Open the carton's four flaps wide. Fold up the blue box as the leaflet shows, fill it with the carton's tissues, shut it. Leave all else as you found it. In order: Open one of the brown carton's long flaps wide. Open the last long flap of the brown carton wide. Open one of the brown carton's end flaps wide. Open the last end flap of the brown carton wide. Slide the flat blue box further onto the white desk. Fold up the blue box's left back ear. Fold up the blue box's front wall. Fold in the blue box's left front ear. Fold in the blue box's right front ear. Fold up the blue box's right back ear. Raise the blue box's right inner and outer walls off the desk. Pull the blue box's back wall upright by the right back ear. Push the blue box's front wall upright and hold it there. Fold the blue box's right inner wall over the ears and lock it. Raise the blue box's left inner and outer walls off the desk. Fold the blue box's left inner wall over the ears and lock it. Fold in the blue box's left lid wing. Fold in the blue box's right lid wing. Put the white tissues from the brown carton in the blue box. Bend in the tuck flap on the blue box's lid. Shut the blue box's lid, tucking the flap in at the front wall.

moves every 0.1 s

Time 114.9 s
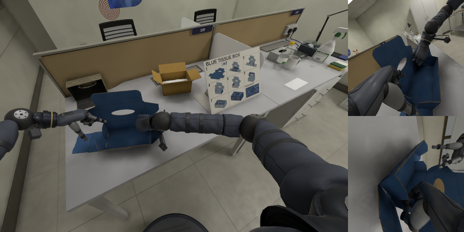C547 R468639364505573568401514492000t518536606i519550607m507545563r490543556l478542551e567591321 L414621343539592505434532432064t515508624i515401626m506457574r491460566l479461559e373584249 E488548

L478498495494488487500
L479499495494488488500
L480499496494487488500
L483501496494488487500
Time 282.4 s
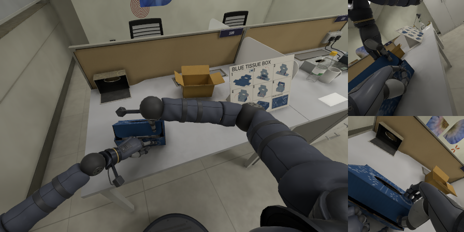C547 R479621351500600499492501600055t515512624i521581625m504583625r488578622l472579609e562582326 L468644328528591529437540434000t533422594i529390622m505460564r490462559l478463554e385607240 E488548

Rt500506500i500496500m500496500l500499500
Rl500498500
R500502501500499500500t500505500m500497500 L494498496499499501500
R500504502502498500500t500503500i500498500 L487496489498499502500
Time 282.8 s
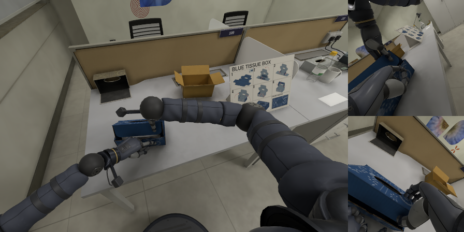C547 R479621352500600500491500600052t515512625i521579626m504581625r488577622l472578609e562582326 L466643327527592529437539433000t533422594i529390622m505460564r490462559l478463554e385606239 E488548

R500506500504499500500t500502500 L480494485497499503500
R500507498506500501500t499502500 L477493485496499504500
R501507497507500501500t499501500i500501500m500500501 L472490487495498504500
R501508496508500501500 L467487489495498504500
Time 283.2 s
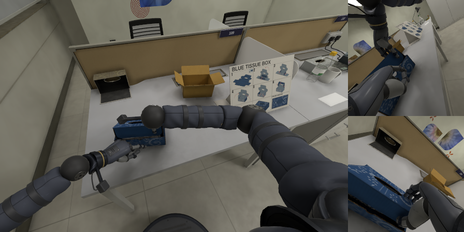C547 R479623351499599510491490599054t515511625i521579625m504581625r488577622l472577609e563584325 L455640321521595524437532429000t533422594i529390622m505460564r490462559l478463554e378598234 E488548

R501508495509500501500i500501500 L464484491494499504500
R501507494508500500500t500502500 L463484491494499505500
R501504495502500500500 L463484492494499505500
R501502495495500500500m500498499 L463484492494498505500
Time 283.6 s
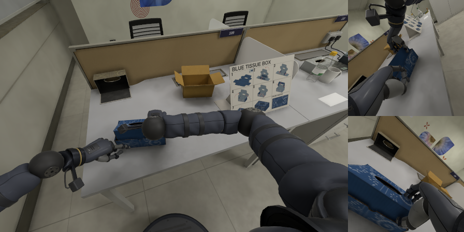C547 R479625349498598518491482598058t515510625i521581625m504584626r488578622l472577609e563586324 L439633316514598516436521426000t533422594i529390622m505460564r490462559l478463554e369584229 E488548

R501502496489500499500 L463484492495498505500
R501503497485500498500t500505500i500498500e498496502 L464484491495499504500
R500504499484500498500t500506500i500498500m500497500r500499500 L469487492495499503500
R500505500484500498500t500504500 L476489495496499503500
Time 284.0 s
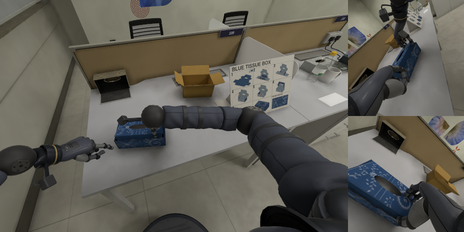C547 R480626348501600497491503600056t515511625i521581625m504583625r488577622l472577609e563585325 L424627313508599510437513423000t533422594i529390622m505460564r490462559l478463554e365571223 E488548

R500506500485500499500 L486494497
R500507500488500499500
R500507500492500500500t500498500i500502500m500501500r500506500l501505500 L499500500
R500506500496500500500i500503500
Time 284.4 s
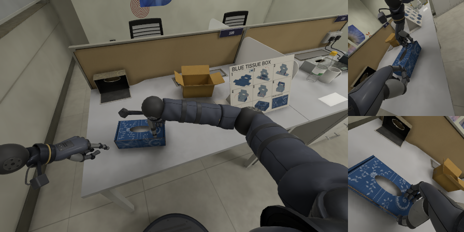C547 R480628347501598483491517598052t515513625i521580625m504581625r488580622l473580609e562585324 L421626312507599508437511423000t533422594i529390622m505460564r490462559l478463554e364568222 E488548

Rl500505500
R500500500500500500500i500504500m500502500l500503500
hold
Ri501504500l500501500
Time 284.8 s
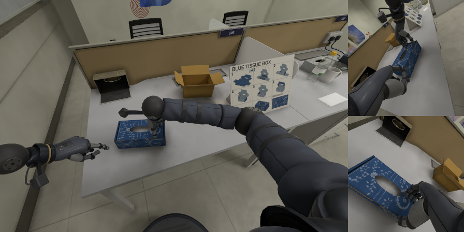C547 R480628347501598483491517598055t515512625i521582625m504582625r488582622l473584609e562585324 L421626312507599508437511423000t533422594i529390622m505460564r490462559l478463554e364568222 E488548

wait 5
Ri500502501
hold
hold
Ri500502500
hold
hold
hold
R500504500499500499500
R500506499498500499500
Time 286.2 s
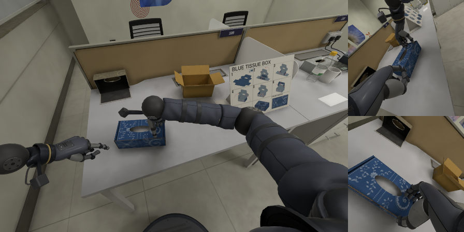C547 R479628347501598483491517598055t515512625i521582626m504583625r488582622l473585609e562585324 L422626312507599508437511423000t533422594i529390622m505460564r490462559l478463554e364568222 E488548

R501507498i500502500
hold
R501504499500500500500
R501499498502500500500
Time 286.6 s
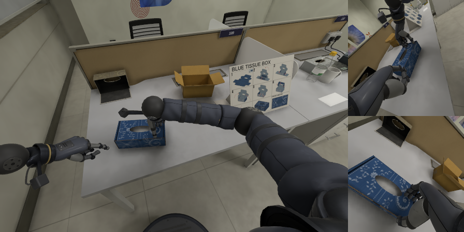C547 R479628347501599483491517598056t515512625i521583625m504583625r488582622l473585609e562586324 L421626312507599508437511423000t533422594i529390622m505460564r490462559l478463554e364568222 E488548

R501491498504500500500i500501500
R503482499506499500500 L500500500
R515481497507496501500i500499500
R529485495509493502500 L500500500
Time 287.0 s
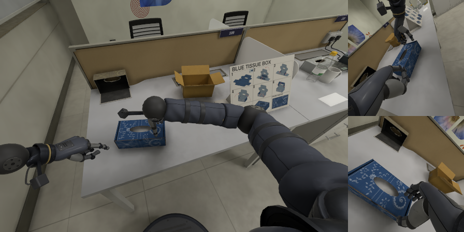C547 R482622346501600492488508599056t515512625i521584625m504583625r488582622l473585609e566584325 L422626312507599508437511423000t533422594i529390622m505460564r490462559l478463554e365568222 E488548

R539487493510491502500i500499500e550491493
R543487493510490502500i500499500
R543486494510490502500
R540487493510490502500
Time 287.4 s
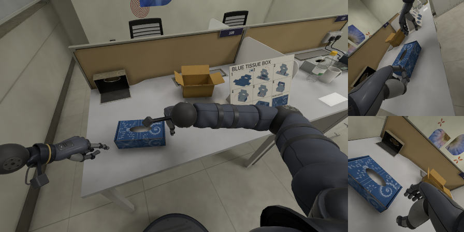C547 R499616344497600507474492596056t515512625i521582625m504583625r488582622l473585609e588580319 L421626312507599508437511423000t533422594i529390622m505460564r490462559l478463554e364568222 E488548

R533489494508492502500
R525492496506494502500
R513496498
R504499499501499500500
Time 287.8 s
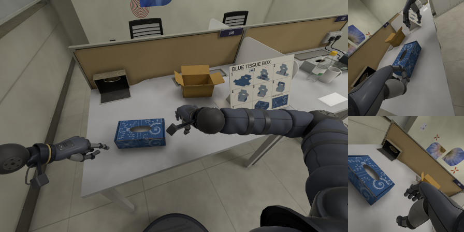C547 R510612342494598516466482592056t515512625i521582626m504583625r488582622l473585609e603577312 L421626312507599508437511423000t533422594i529390622m505460564r490462559l478463554e364568222 E488548

hold
hold
hold
hold
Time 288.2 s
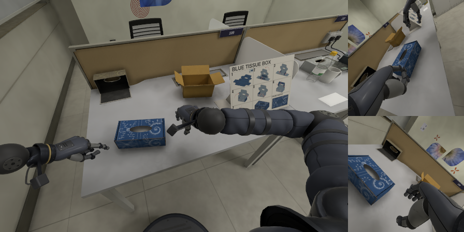C547 R510613342494598516466482592056t515512625i521582626m504583625r488582622l473585609e603577312 L421626312507599508437511423000t533422594i529390622m505460564r490462559l478463554e364568222 E488548

hold
hold
hold
hold
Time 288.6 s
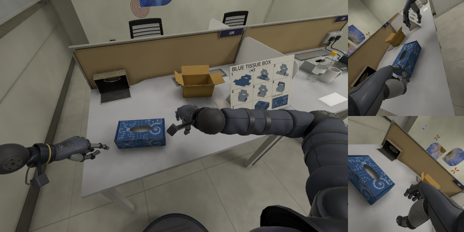C547 R510613342494598516466483592056t515512625i521582626m504583625r488582622l473585609e603577312 L421626312507599508437511423000t533422594i529390622m505460564r490462559l478463554e364568222 E488548

hold
hold
hold
hold
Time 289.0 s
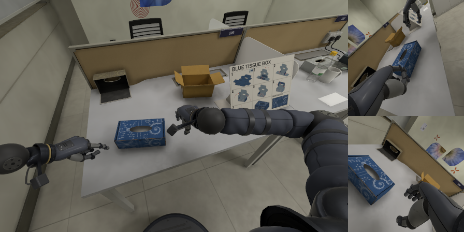C547 R510613342494598516466483592056t515512625i521582626m504583625r488582622l473585609e603577312 L421626312507599508437511423000t533422594i529390622m505460564r490462559l478463554e364568222 E488548

done
